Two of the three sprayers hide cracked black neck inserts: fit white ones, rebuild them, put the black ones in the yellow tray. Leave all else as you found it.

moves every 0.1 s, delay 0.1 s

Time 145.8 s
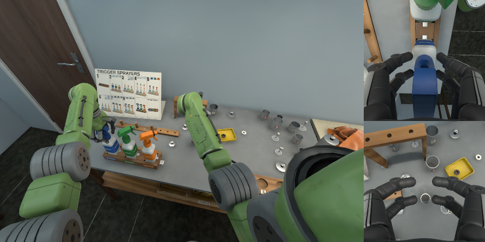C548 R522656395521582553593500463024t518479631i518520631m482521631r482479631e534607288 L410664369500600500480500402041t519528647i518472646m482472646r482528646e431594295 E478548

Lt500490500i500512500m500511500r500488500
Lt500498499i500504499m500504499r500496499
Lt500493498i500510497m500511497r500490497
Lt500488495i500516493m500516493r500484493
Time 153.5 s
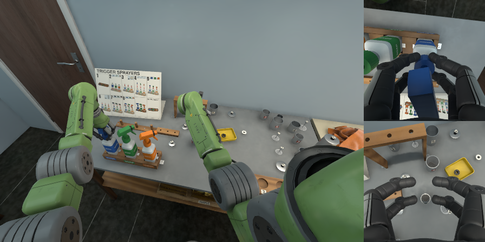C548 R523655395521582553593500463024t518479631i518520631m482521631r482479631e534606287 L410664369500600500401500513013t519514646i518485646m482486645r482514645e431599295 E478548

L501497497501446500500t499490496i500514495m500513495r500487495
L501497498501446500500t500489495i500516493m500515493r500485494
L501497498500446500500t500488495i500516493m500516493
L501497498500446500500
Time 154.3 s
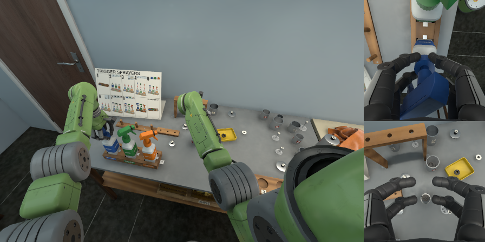C548 R523655395521582553593500463024t518479631i518520631m482521631r482479631e534606287 L410663369500600500492500400012t519514646i518486646m482487645r482514645e432594295 E478548

L501497498500446500500
L501497498501446500500
L501497498501446500500
L501497498500446500500
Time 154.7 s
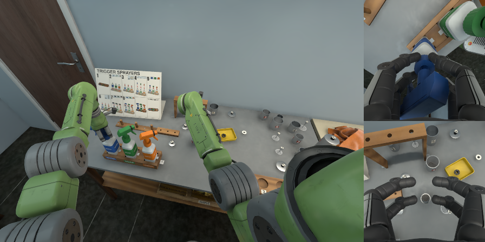C548 R523655395521582553593500463024t518479631i518520631m482521631r482479631e534606287 L410663369500600500564500423012t519514646i518486646m482487645r482514645e431590295 E478548

L501497498500446500500
L501497498500446501500
L501497498500446500500
L501497498500447500500
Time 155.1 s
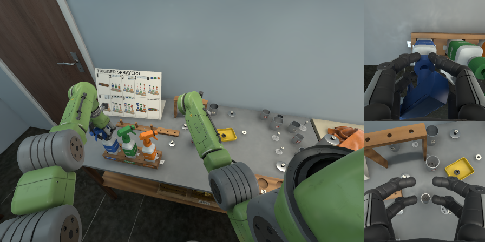C548 R523655395521582553593500463024t518479631i518520631m482521631r482479631e534606287 L410663369500600500599500489012t519514646i518486646m482487645r482514645e431584296 E478548

L501497498500452500500
L501497498500460501500
L501497498501471501500
L501497498501481500500
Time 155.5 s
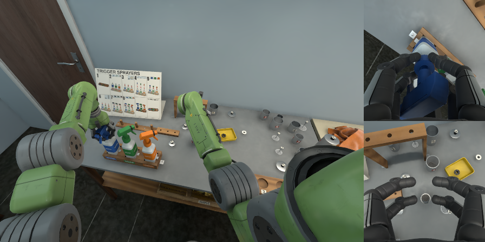C548 R523655395521582553593500463024t518479631i518520631m482521631r482479631e534606287 L410663369500600499589500545012t519514646i518486646m482487645r482514645e431583297 E478548

L500497498500491500500
hold
hold
hold
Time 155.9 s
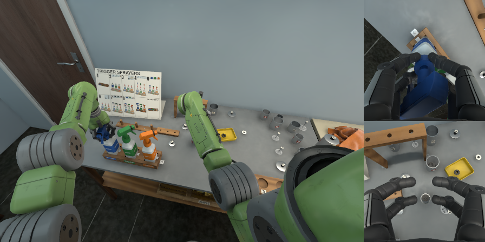C548 R523655395521582553593500463024t518479631i518520631m482521631r482479631e534606287 L410663369500600500580500560012t519513646i518486646m482487645r482514645e431583296 E478548

Lt500494498i500509497m500508497r500492497e500504499
Lt500501500i500501500m500501500r500499500
Re499500502 L501497498500501500500i500499500m500499500r500501500e500508499
Re499498502 L501498498500503500500t500501500i500499500m500499500r500501500e500509500
Re499498502 L500499498500508500500t500502499i500499499m500499499r500502499e500512499
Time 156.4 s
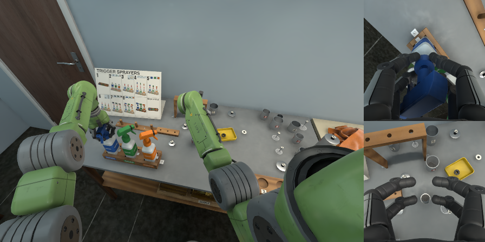C548 R523655395521582553593500463024t518479631i518520631m482521631r482479631e534606287 L410662369500600500580500560014t519515646i518485646m482485646r482515646e431585296 E478548

Re499498502 L500498498500515500500t500503499i500498499m500498499r500503499e500514499
Re499498502 L500499497500528500500t500506500i500495499m500494499r500506500e500519499
L501500497500540500500i500495500m500493500r500507501
L500500497500548500500t500504501i500496501m500493501r500504501
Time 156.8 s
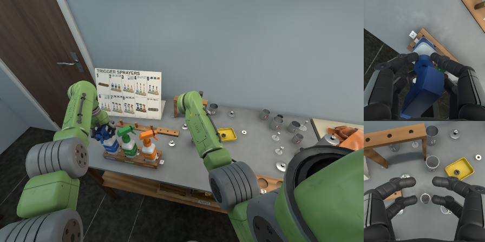C548 R522655395521582554593500463024t518479631i518520631m482521631r482479631e534605288 L410662370500600500591500541021t519519645i518481646m482482645r482519645e431592295 E478548

L500500497500552500500m500497501
L500500497500554500500m500500501
L501500497500554500500
L501499498500555500500t499501500
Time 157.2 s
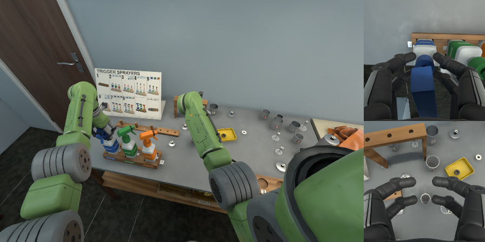C548 R523655395521582553593500463024t518479631i518520631m482521631r482479631e534605287 L410663369500600500596500471029t519522646i518477646m482476646r482523646e431596295 E478548

L501499498500555500500
L500498498500554500500
L500500497500554500500
L500499498500554500500
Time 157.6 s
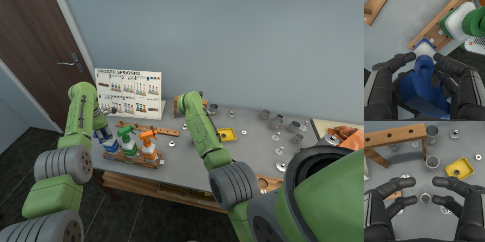C548 R522655395521582553593500463024t518479631i518520631m482520631r482479631e534605287 L410663369500600500547500412030t518523646i518477647m482477647r482523646e432597295 E478548

L501499498500554500500
L501498498500555500500
L500499498500555500500
L500499498500554500500
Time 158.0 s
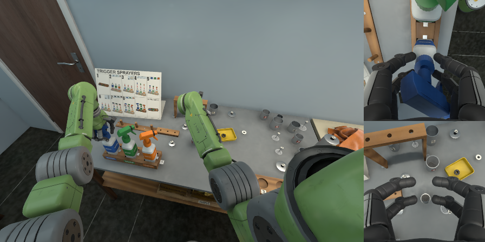C548 R522655395521582553593500463024t518479631i518520631m482521631r482479631e534605287 L410663369500600500482500402030t518523646i518477647m482477647r482523646e432599294 E478548

L500499498500554500500
L501499498500554500500
L501499498500554500500
L500499498500555500500
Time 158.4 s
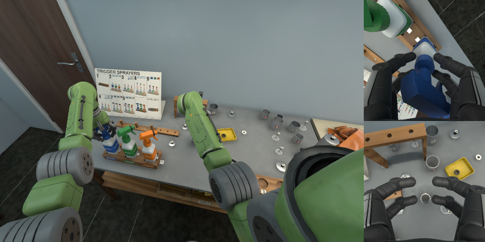C548 R522655395521582553593500463024t518479631i518520631m482521631r482479631e534605287 L410663370500600500418500443030t518523646i518477647m482477647r482523646e431600295 E478548

L500499498500554501500
L500499498500548501500
L501499497500540500500
L501498497500529500500
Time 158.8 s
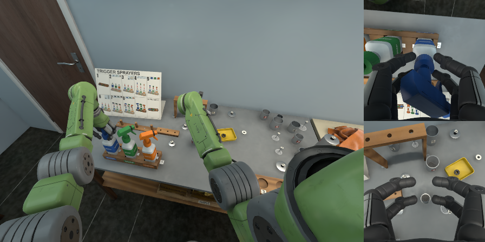C548 R523655395521582553593500463024t518479631i518520631m482521631r482479631e534605287 L410663370500600500403500523030t518523646i518477647m482477647r482523646e431600295 E478548

L500499497500519500500
L501499498500509500500
hold
hold
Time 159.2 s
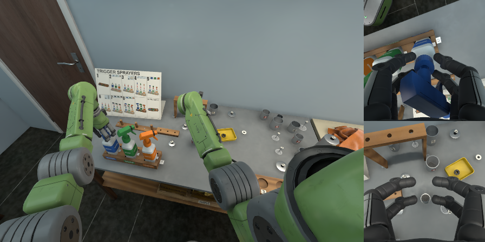C548 R522655395521582553593500463024t518479631i518520631m482521631r482479631e534605287 L410663369500600500414500551030t518523646i518477647m482477647r482523646e431600295 E478548

hold
L500499498500498500500t500495500i500505500m500505500r500496500
L500499498500497500500t500491500
L500499498500497500500t500496500i500505500m500505500r500496500
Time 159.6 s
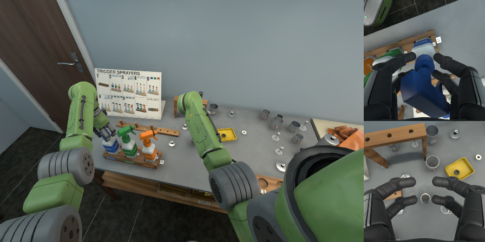C548 R522655395521582553593500463024t518479631i518520631m482521631r482479631e534605287 L410663369500600500414500551028t518522646i518478647m482478647r482522646e431600295 E478548

Lt500496500i500505500m500505500r500496500
Lt500501500i500504500m500505500r500496500
L501499497501498500500i500501500r500496500
L500499498501493500500t500497499i500505498m500505498r500497499
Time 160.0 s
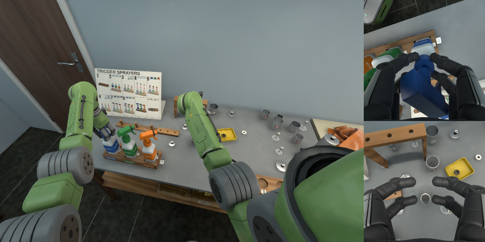C548 R523655395521582553593500463024t518479631i518520631m482521631r482479631e534605287 L410663370500600500412500548018t518517646i518483647m482483647r482518646e431600295 E478548

L500499498500485500500t500491497i500512495m500511495r500490496
L500499498500472500500t500489496i500514494m500513494r500488495e499497501
L500498498500460500500t500491497
L500498498500452500500t500492497
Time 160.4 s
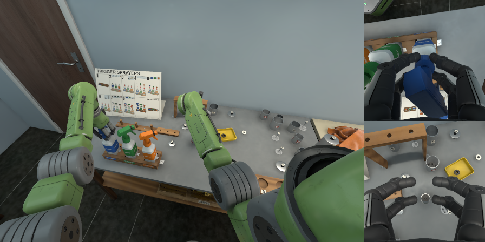C548 R522655395521582553593500463024t518479631i518520631m482520631r482479631e534605287 L410663369500600500404500528014t518515646i518486646m482486646r482515645e431600295 E478548

L500498498500448500500t500492497i500513495m500513495r500489496e499497501
L500498498500447500500t500491496i500515494m500515494r500487495
L500498498500446500500t500489496i500517493m500516493r500485494
L500498498500446500500t500488495i500518492m500517492r500484493
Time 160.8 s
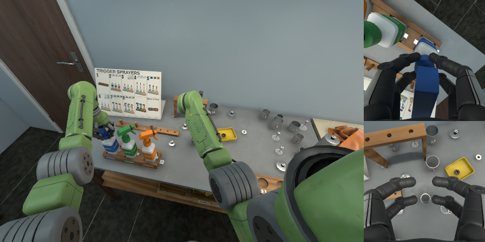C548 R522655395521582553593500463024t518479631i518520631m482521631r482479631e534605287 L410662370500600500409500458013t518515646i518486646m482487646r482514645e431599295 E478548

L500498497501446500500e500498500
L501497497501446500500
L501497497500446500500e500497501
L501498498500446500500
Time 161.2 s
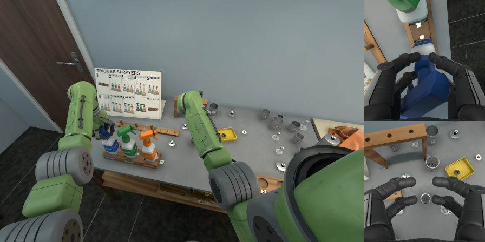C548 R523655395521582553593500463024t518479631i518520631m482521631r482479631e534605287 L410662369500600500464500407012t519514646i518486646m482487645r482514645e431599294 E478548

L501497498500446500500
L501497497500446500500
Re499499503 L501498498500446500500e499496501
L501498498501446500500
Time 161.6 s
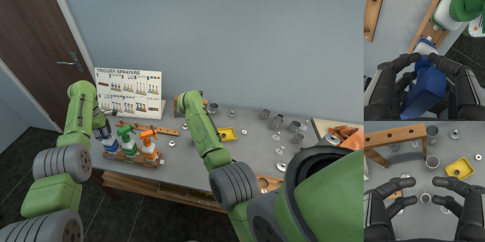C548 R523654395521582553593500463024t518479631i518520631m482521631r482479631e534605287 L410662369500600500530500405012t519514646i518486645m482487645r482514645e432596295 E478548

L501497498501446500500
L501497498500446500500
L501497498500445500500
L501497498500446501500
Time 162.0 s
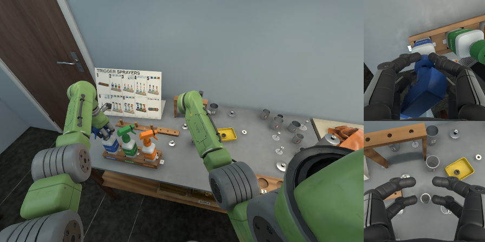C548 R523655395521582553593500463024t518479631i518520631m482520631r482479631e534605287 L410662369500600500592500461012t519514646i518486645m482487645r482514645e431595295 E478548

L501497498500447501500
L501497498500452500500m501516493e499491501
L501498498501460500500e500498501
Re499499502 L501498498500471500500e500504501
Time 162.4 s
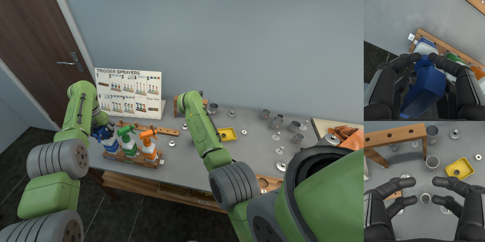C548 R523655395521582553593500463024t518479631i518520631m482520631r482479631e534605287 L410662369500600500597500526012t519514646i518486645m482487645r482514645e431591295 E478548

L501498498500481500500
L500498498500491500500t499491496i501515494m501513495r501487495
Lt499490496i501517493m501515494r501485494
Lt499489495i501518492m501516493r501484493
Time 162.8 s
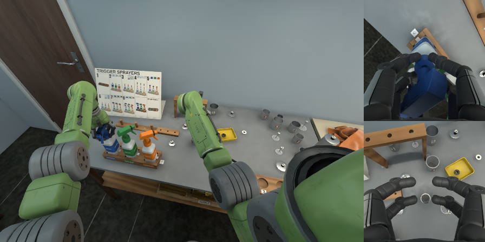C548 R523655395521582553593500463024t518479631i518520631m482521631r482479631e534605287 L410662369500600500580500560012t519514646i518486646m482487646r482514645e431593295 E478548

L501498498t500493497i501512495m501511496r501490496
Lt500495498i501509497m501508497r501493497
Lt500498499i500503499m500503499r500497499
Lt500501500i500499500m500500499r500501500
Lm500499500
L500498498500502500500t500502500i500499500m500499500r500502500
L500498498500508500500t500502500i500498500m500498500r500502500
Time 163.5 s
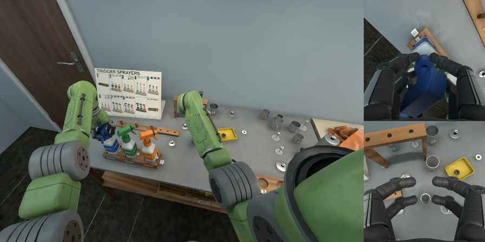C548 R523655395521582553593500463024t518479631i518520631m482521631r482479631e534605287 L410662369500600500580500560016t519516646i518484646m482485646r482516646e431593295 E478548

L500499498500515500500t500505500i500495500m500494500r500505500
L501499498500528500500t500505500i500494500m500492500r500506500
L501499498500540500500m500492500
L500499498500548500500m500497500
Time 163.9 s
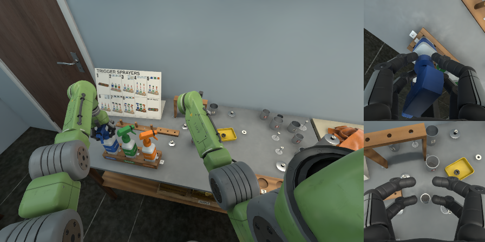C548 R522655395521582553593500463024t518479631i518520631m482521631r482479631e534605288 L410662370500600500591500541025t519521646i518480646m482480646r482520646e431593295 E478548

L500500497500552500500t500501501r500501501
L500499497500554500500
L501500497500554500500
L501499498500554500500
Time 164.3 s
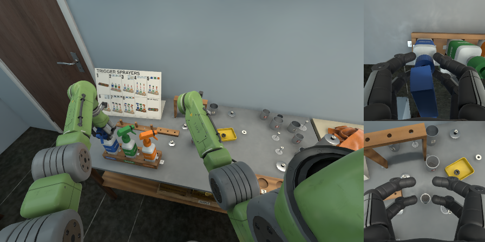C548 R522655395521582553593500463024t518479631i518520631m482520631r482479631e534605287 L410662369500600500596500470030t519523647i518477646m482477646r482523646e431596295 E478548

L501499498500554500500
L500498498500555499500
L500499498500555499500
L500499498500554500500
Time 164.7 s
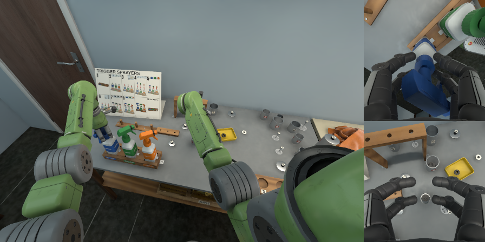C548 R522655395521582553593500463024t518479631i518520631m482521631r482479631e534605287 L410662370500600500548500412030t519523647i518477646m482477646r482523647e431597295 E478548

L500499498500554500500
L501499497500554500500
L501499497500555500500
L501500497500554500500
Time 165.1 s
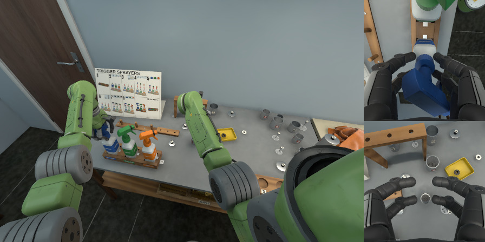C548 R522655395521582553593500463024t518479631i518520631m482521631r482479631e534605287 L410662370500600500472500404030t519523647i518477646m482477646r482523647e431598295 E478548

L500499498500554500500
L500499498500554500500
L500498498500555500500
L500499498500555500500
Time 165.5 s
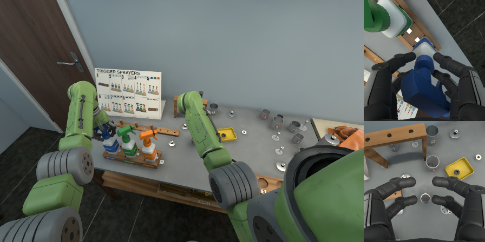C548 R522655395521582553593500463024t518479631i518520631m482520631r482479631e534605288 L410662369500600500418500442030t519523647i518477646m482477646r482523647e431600295 E478548

L501499498500553500500
L501498498500548500500
L501499498500540500500
L500499498500529500500
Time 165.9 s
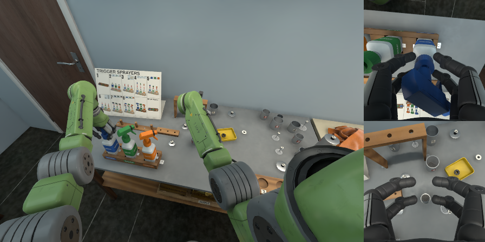C548 R522655395521582553593500463024t518479631i518520631m482521631r482479631e534605287 L410662369500600500403500523030t519523647i518477646m482477646r482523647e431600295 E478548

L500499498500519500500
L500499498501509500500
L501499498501503500500
hold
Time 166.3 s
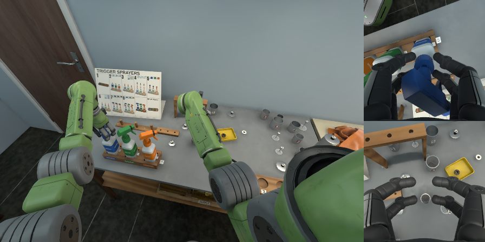C548 R522655395521582553593500463024t518479631i518520631m482521631r482479631e534605287 L410662370500600500414500551030t519523647i518477646m482477646r482523647e431600295 E478548

hold
hold
L500499497500498500500t500497500i500502500m500502500r500497500
L500499498500497500500t500495500i500504500m500507500r500495500
L500499498500497500500t500494500i500504500m500506500r500495500
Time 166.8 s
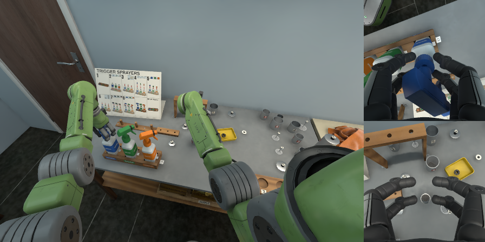C548 R522655395521582553593500463024t518479631i518520631m482520631r482479631e534605287 L410662369500600500414500551029t519522647i518477646m482477646r482523647e431601295 E478548

Lt500495500i500504500r500495500
L501499497500499500500t500496500i500504500m500504500r500495500
L501499498500498500500i500504500
L501499498500493500500t500497499i500503499m500502499r500496499
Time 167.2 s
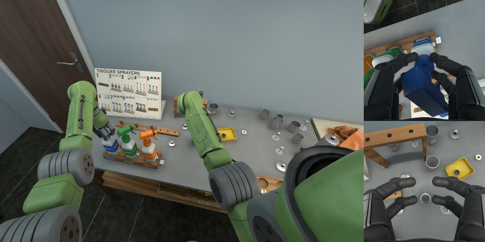C548 R523655395521582553593500463024t518479631i518520631m482520631r482479631e534605287 L410662369500600500412500548019t519516647i518482646m482483646r482517647e431601295 E478548

L500499498500485500500t500492496i500509496m500509496r500489495
L500499498500472500500t500488495i500515494m500515494r500484493
Re499499502 L501498498500461500500m500515494e499500501
L501498498500452500500i500514494r500486494
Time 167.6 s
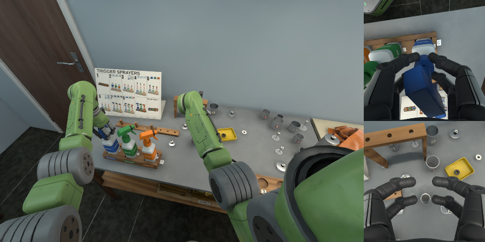C548 R523655395521582553593500463024t518479631i518520631m482521631r482479631e534605287 L410662369500600500404500528013t519513646i518485645m482485645r482514646e431600295 E478548

L501497498501448500500t499489496i500515494m500515494r500485494
L501497498501446500500t499488495i500516493m500516493r500483493
L501498498500446500500
L501498498500446500500
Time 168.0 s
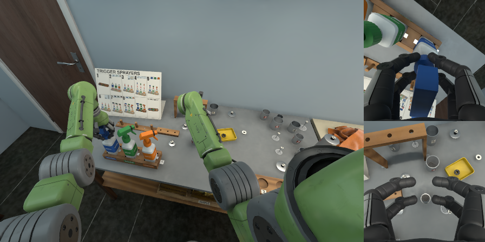C548 R523655395521582553593500463024t518479631i518520631m482521631r482479631e534605287 L410662369500600500409500458012t519513646i518485645m482486645r482513646e432602294 E478548

L501497498500446500500
L501498498500446500500
L501498498500446500500
L501497498501446500500
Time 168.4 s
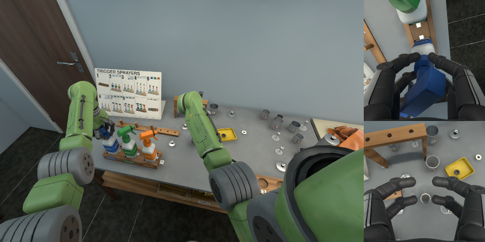C548 R523655395521582553593500463024t518479631i518520631m482521631r482479631e534605287 L410662369500600500455500411012t519513646i518485645m482486645r482513646e432600295 E478548

L500498498501446500500
L500498498500446500500
L501497498500446500500
L500498499500446500500
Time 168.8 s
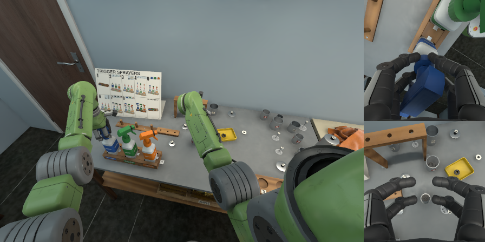C548 R523655395521582553593500463024t518479631i518520631m482521631r482479631e534605287 L410662369500600500539500408012t519513646i518485645m482486645r482513646e431599295 E478548

L500498498501446500500
L500497498501446500500e500496501
L500498498500446500500
L500498498500446500500
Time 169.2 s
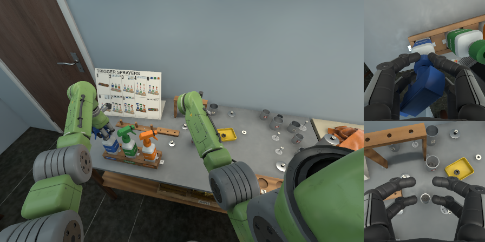C548 R522655395521582553593500463024t518479631i518520631m482521631r482479631e534605287 L410662369500600500592500461011t519513646i518486645m482486645r482513646e431597294 E478548

L500497498500447501500e500493502
L500498498500452501500
L500498498500460500500
L500498498500471500500
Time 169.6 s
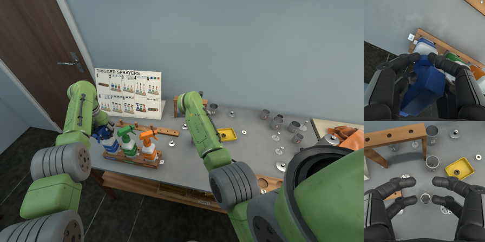C548 R522655395521582553593500463024t518479631i518520631m482521631r482479631e534605287 L410662369500600500594500533011t519513646i518486645m482486645r482513646e431594295 E478548

L500498498500481500500
L500498498500490500500
hold
hold
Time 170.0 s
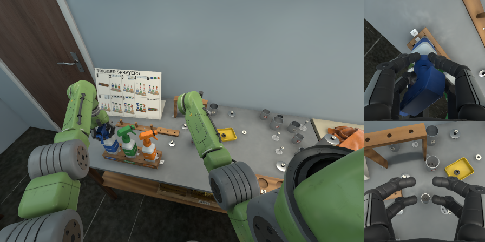C548 R522655395521582553593500463024t518479631i518520631m482521631r482479631e534605287 L410662369500600500580500560011t519513646i518486645m482486645r482513646e431592295 E478548

Lt500491496i500512496m500512495r500487495
Lt500497499i500504499m500504499r500496499
L500498498500501500500t500501500i500499500m500499500r500501500
L500498498500503500500t500501500m500499500r500501500
L500498498500508500500t500502500i500499500m500499500r500501500
